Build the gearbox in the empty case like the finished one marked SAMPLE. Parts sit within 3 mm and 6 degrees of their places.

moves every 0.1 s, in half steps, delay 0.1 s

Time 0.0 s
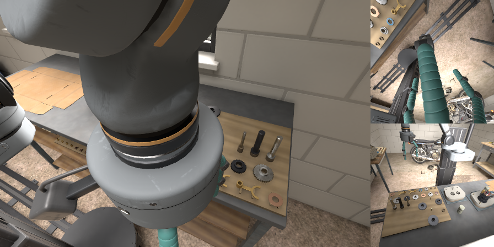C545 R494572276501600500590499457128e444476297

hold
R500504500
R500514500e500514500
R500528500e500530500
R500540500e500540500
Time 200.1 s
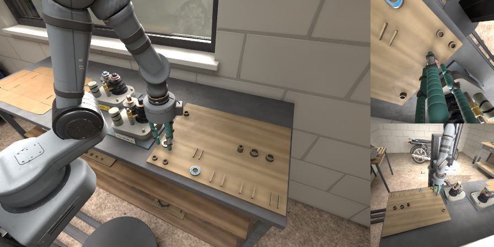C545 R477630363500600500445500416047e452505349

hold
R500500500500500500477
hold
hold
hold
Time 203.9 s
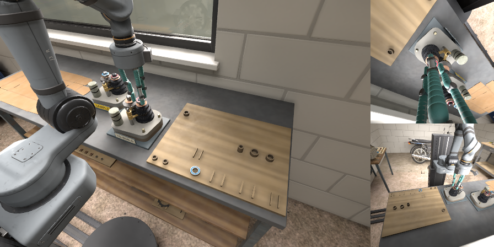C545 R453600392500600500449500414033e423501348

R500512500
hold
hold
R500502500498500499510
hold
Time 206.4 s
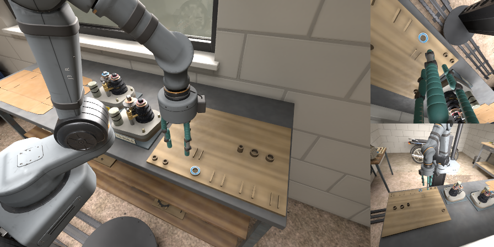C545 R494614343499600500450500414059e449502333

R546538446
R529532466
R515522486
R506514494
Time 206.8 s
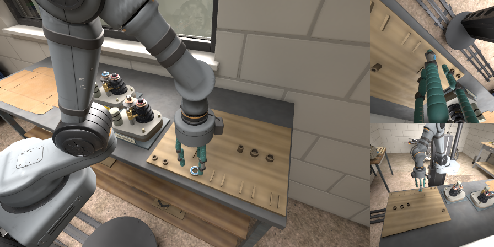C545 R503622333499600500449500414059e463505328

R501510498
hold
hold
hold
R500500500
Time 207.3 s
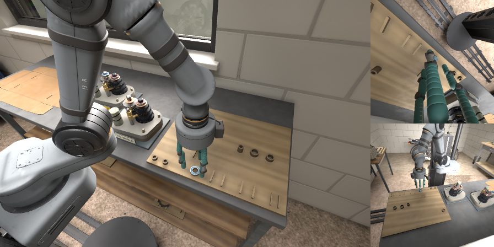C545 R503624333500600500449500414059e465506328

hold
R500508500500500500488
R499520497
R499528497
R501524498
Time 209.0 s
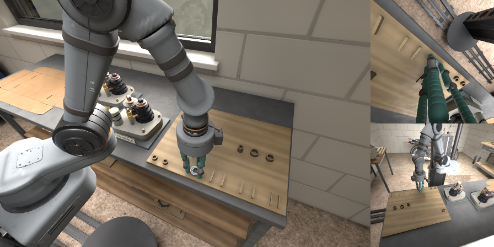C545 R503631332500600500449500414033e470508329

hold
hold
hold
R495476504
R488452512
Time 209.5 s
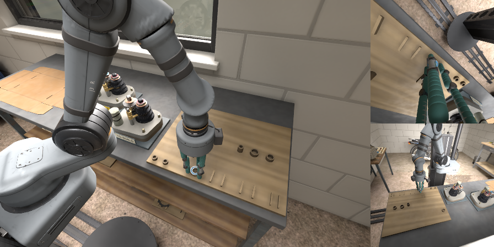C545 R503630332500600500449500414033e470508329

R470444531
R454446552
R441450565
R433454570
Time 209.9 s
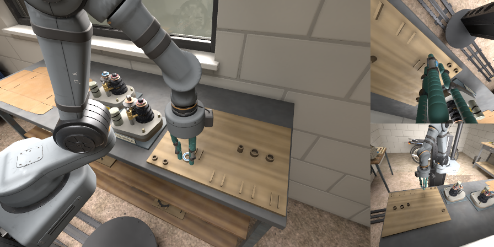C545 R496618340501600500449501414033e457503331

R432456572
R432456572
R434456573e434496505
R434456573
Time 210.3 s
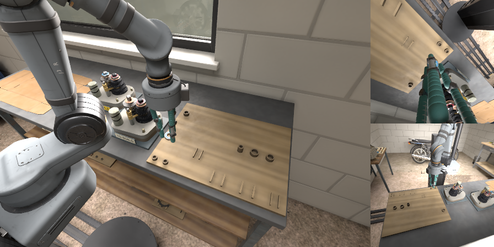C545 R481608356501600500449500414033e438501336

R432454572
R432454572
R434458573
R433462574
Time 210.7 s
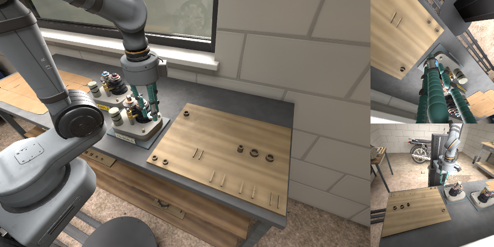C545 R466598371501600500449500414033e425501336

R430470575
R429478577
R430486575
R435492571500500500500
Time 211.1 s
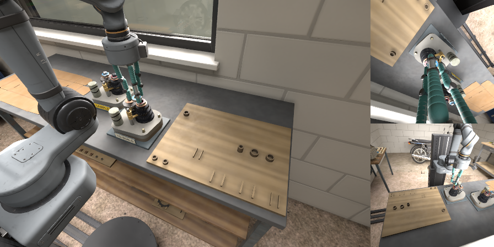C545 R450592388500600500449500414033e419501341

R452502551
R470510531
R486512515
R497510505
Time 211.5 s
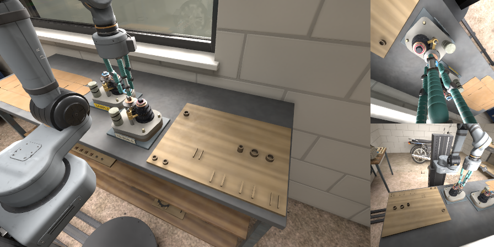C545 R441593397501600500449500414033e416501347

R500508500
hold
R500502500
hold
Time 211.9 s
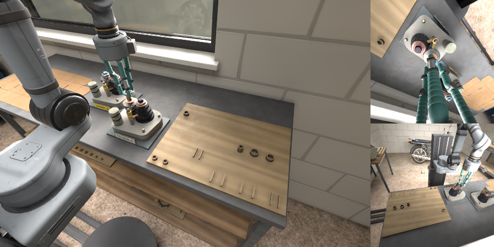C545 R441594398500600500449500414033e416501348

hold
hold
R501510498
R501520498
R500524500
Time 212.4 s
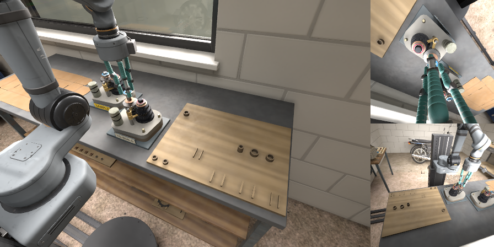C545 R441595398500600500449500414033e416501349

R500524500
R500524500
R500520500
R502510501
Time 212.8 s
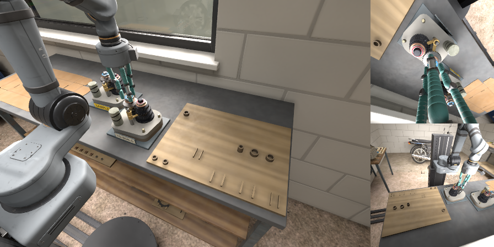C545 R441601397500600500449500414033e417501351

hold
hold
R500502500500500500510
hold
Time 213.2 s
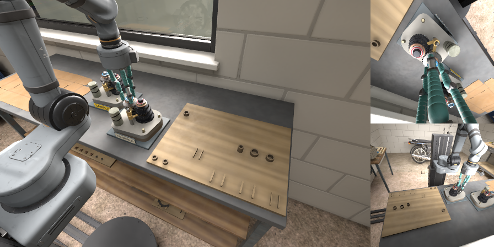C545 R441602397500600500449500414033e417501351

hold
hold
R500500500
hold
hold
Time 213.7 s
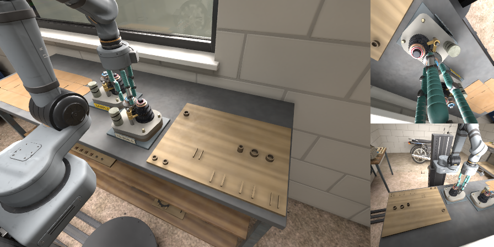C545 R441602397500600500449500414043e417501351

R500478500
R499454497500500500537
R496440491
R492440479
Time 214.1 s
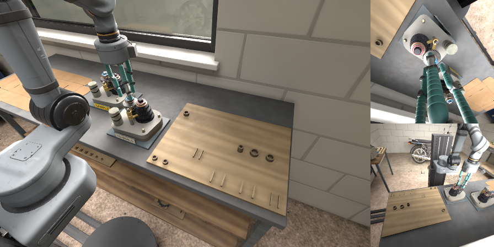C545 R440596397500600500449500414045e416501349

R481452454
R471468434
R475482444e446506461
R483492462e430504501
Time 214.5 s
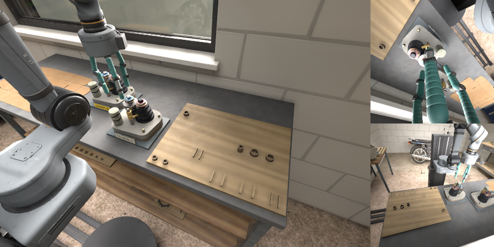C545 R436586387500600501449501414076e410501337

R485496475e432500518
R487496474e443500515
R491494472e452500511
R490494473e458500508
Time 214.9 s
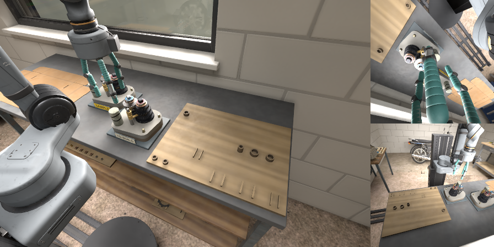C545 R434585381500600501449501414080e396502337

R487494474e459498506
R484492468e456498504
R484492465e457500502
R488494477e473500503
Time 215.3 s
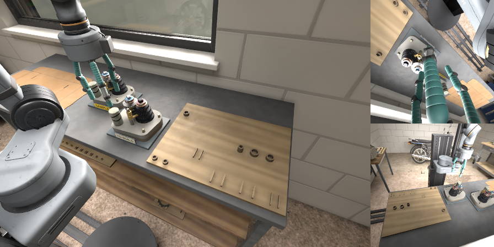C545 R431583374500600501449501414080e386502338

hold
R503500499
R503502499
hold
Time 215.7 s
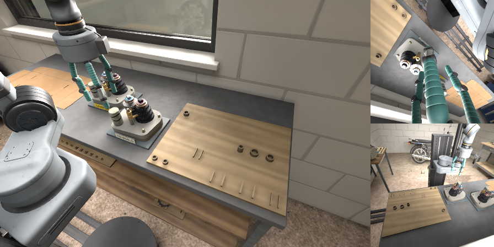C545 R430583372500600500449500414080e383502338

hold
hold
hold
hold
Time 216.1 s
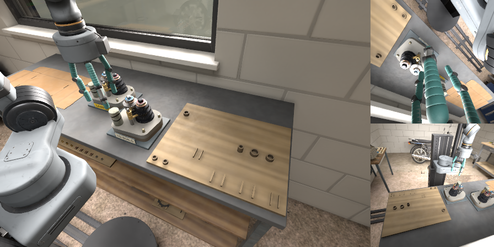C545 R430583372500600500449500414080e383502338

hold
hold
hold
hold
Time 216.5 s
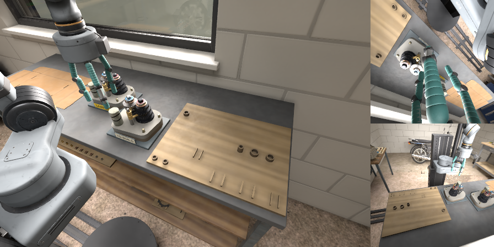C545 R430583372500600500449500414080e383502338

done
